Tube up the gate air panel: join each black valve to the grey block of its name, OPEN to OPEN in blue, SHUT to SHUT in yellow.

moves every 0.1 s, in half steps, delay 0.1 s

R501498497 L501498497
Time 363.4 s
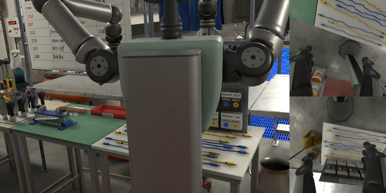C515 R563552563500600501404500527126t500425645i523574647m500574647r477574647e617472508 L463571590500600499597500474126t500576645i523426647m500426647r477426647e410482539

Li500498499r500498499
Li500490495r500490495
Li500486493r500486493
Li500480489r500480489
Li500484491r500484491
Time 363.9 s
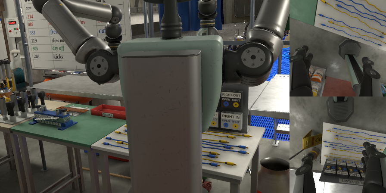C515 R563552563500600501404500527126t500425645i523574647m500574647r477574647e617472508 L463571590500600499597500474126t500576645i523413640m500426647r477413640e410482539

Li500487491r500487491
Li500491492r500491492
hold
hold
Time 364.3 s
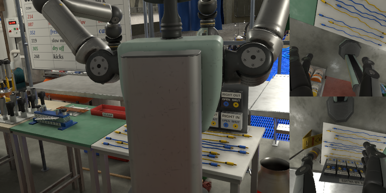C515 R563552563500600501404500527126t500425645i523574647m500574647r477574647e617472508 L463571590500600499597500474126t500576645i523400631m500426647r477400631e410482539

Ri500503499r500503499
Ri500511495r500511495 Li500499500r500499500
Ri500517491r500517491
Ri500519489r500519489
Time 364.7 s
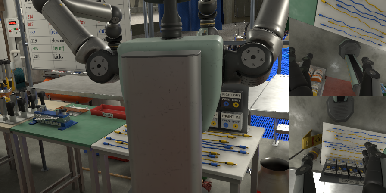C515 R563552563500600501404500527126t500425645i523582643m500574647r477582643e617472508 L463571590500600499597500474126t500576645i523397628m500426647r477397628e410482539

Ri500514491r500514491
Ri500512491r500512491
Ri500509493r500509493
hold
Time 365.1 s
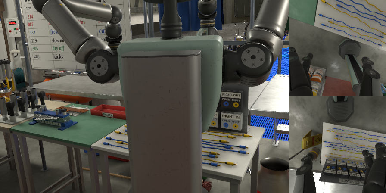C515 R563552563500600501404500527126t500424645i523599632m500574647r477599632e617472508 L463571590500600499597500474126t500576645i523397629m500426647r477397629e410482539

Ri500504497r500504497
B501503498
B504512493
R499500498 B508524486
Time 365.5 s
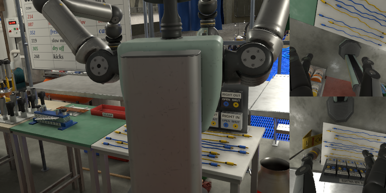C515 R563552563500600501404499528126t500424645i523603629m500574647r477603629e615472508 L463571591500600500596500473126t500576645i523397629m500426647r477397629e408482541

B513536479
B516545473
B519552469
B520556467
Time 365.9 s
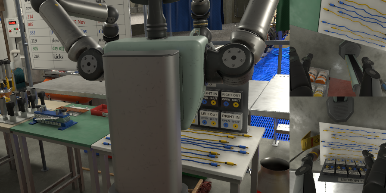C515 R553552571500600501406500535126t500424645i523603629m500574647r477603629e602472512 L456571607500600499594500466126t500576645i523397629m500426647r477397629e399482561

B522558465
B521557465
B520554467
B518549470
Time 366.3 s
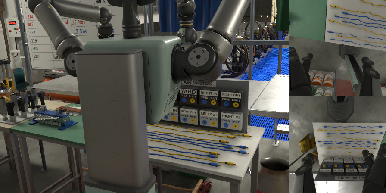C515 R542552583500600501411500545126t500424645i523603629m500574647r477603629e585472519 L449571629500600499590499456126t500576645i523397629m500426647r477397629e387482589

B515542474
B511532481
B507521488
B503508495
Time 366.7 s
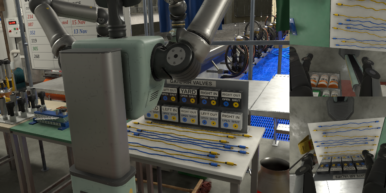C515 R536552591500600500414500550126t500424645i523603629m500574647r477603629e575472523 L445572642500600499587499451126t500576645i523397629m500426647r477397629e382481606

hold
hold
hold
hold
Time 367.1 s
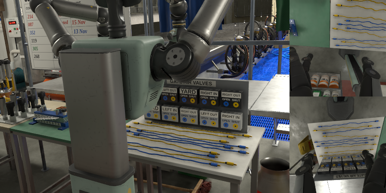C515 R537552589500600501414499550126t500424645i523603629m500574647r477603629e575472523 L447571641500600500587500450126t500576645i523397629m500426647r477397629e382482606

hold
hold
hold
hold
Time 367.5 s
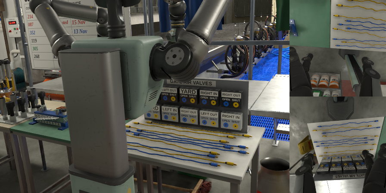C515 R536552591500600501414500550126t500424645i523603629m500574647r477603629e575472524 L446571642500600499587499450126t500576645i523397629m500426647r477397629e382482606

hold
R501492497e499492504 L501490497e503492503
R499478498e499478504 L499478498e503478503
R499462498e499464503 L499462498e503462501
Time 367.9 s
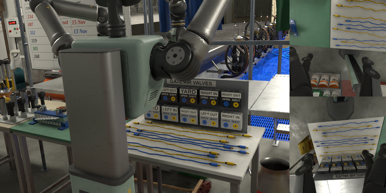C515 R536550590500600501414500550126t500424645i523603629m500574647r477603629e575470524 L446569642500600499587500450126t500576645i523397629m500426647r477397629e382480606

R499450496e498456501 L499450496e504454499
R501444496e496454499 L501444496e504452499
R501450496e496456501 L501450496e504456501
R501458496e499460503 L501456497e504458501
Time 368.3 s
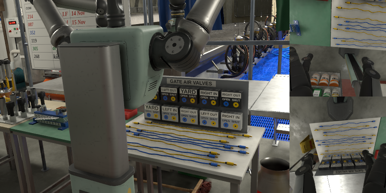C515 R536538590500600501414500550126t500424645i523603629m500574647r477603629e574460523 L446558641500600499587499450126t500576645i523397629m500426647r477397629e382470605

R501462497e501462504 L501462497e505460503
R501460497e501460504 L501460497e503460503
R501462496e501460504 L499460498e503460503
R501470496e504464505 L499468496e502462508
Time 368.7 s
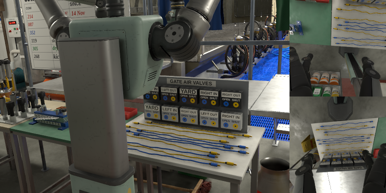C515 R536530590500600501414500550126t500424645i523603629m500574647r477603629e574451523 L446549642500600499587499450126t500576645i523397629m500426647r477397629e382461605

R501486496e504480507 Le502480508
hold
L501498497
hold
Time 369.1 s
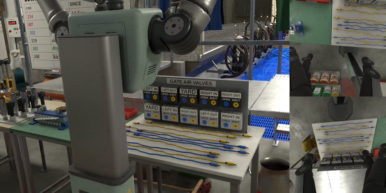C515 R536529590500600501414500550126t500424645i523603629m500574647r477603629e575448524 L446548642500600499587500450126t500576645i523397629m500426647r477397629e382458606

hold
hold
L499498498500498500500
L501502502501494497500
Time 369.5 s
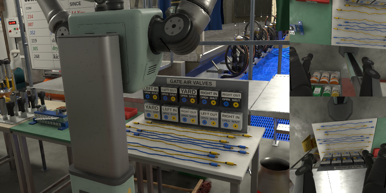C515 R536528590500600501414500550126t500424645i523603629m500574647r477603629e575448524 L446548642500600499587500451126t500576645i523397629m500426647r477397629e382458606

L500506506503488495500
L497510511504480492500
L495514516503472491500
L492518521505464488500e471540514
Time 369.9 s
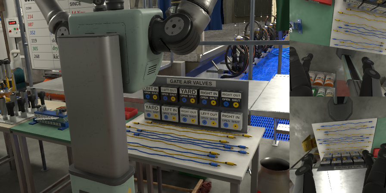C515 R536528590500600501414500550126t500424645i523603629m500574647r477603629e575448524 L446550645505600502593496464126t500576645i523397629m500426647r477397629e378462607

L491524526504456486500e463552516
L492530528503452482500e460556513
L491534532502444480500e457562511
L491536532502438479500e457570510
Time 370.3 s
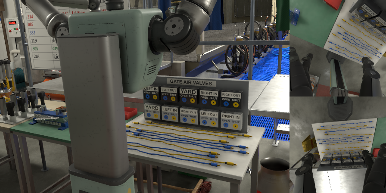C515 R536528590500600501414500550126t500424645i523603629m500574647r477603629e575448524 L444557652516598507599484500126t500576645i523397629m500426647r477397629e369475610

L491542530501434477500e458580507
L491548530498430475500e459588505
L492552528494428475500e463592501
L491558526491422473500
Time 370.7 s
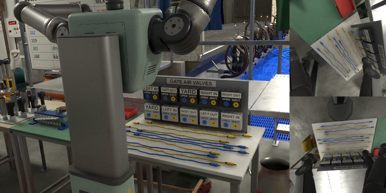C515 R536528590500600501414500550126t500424645i523603629m500574647r477603629e575449524 L442569659527595516581468549126t500576645i523397629m500426647r477397629e359494610

L492560521491422471500
L495562518488420470500
L497564511484420469500
L498564507482420470500
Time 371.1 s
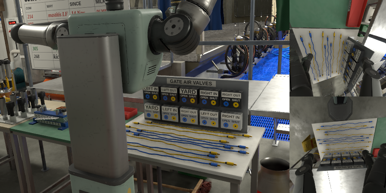C515 R536528590500600501414500550126t500424645i523603629m500574647r477603629e575449524 L441583664535590526531463588126t500576645i523397629m500426647r477397629e354518608

L501566502482422470500
L503566497483426472500
L506562492481430473500e506588473
L509558489481432473500e512588471
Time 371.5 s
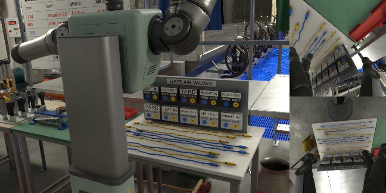C515 R536528590500600501414500550126t500424645i523603629m500574647r477603629e575449524 L442598664537587533471476593126t500576645i523397629m500426647r477397629e353540602

L513552488481438474500e516582472
L514550483482444476500e521576472
L514544483483448478500e521568474
L514538483486454481500e522558476
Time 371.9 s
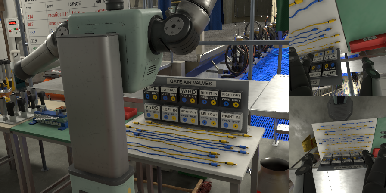C515 R536528590500600501414500550126t500424645i523603629m500574647r477603629e575449524 L445610661536585537432497573126t500576645i523397629m500426647r477397629e357557595

L512530484487462485500e521548479
L512524484489470487500e517538482
L511518488493476490500e515530487
L507512489494482494500e512522492
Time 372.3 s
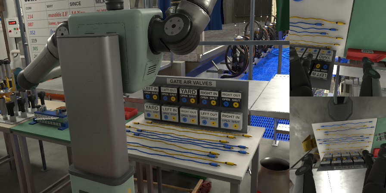C515 R536528590500600501414500550126t500424645i523603629m500574647r477603629e575449524 L448616659535585539416510554126t500576645i523397629m500426647r477397629e361566591

L504506492497490497500
hold
hold
hold
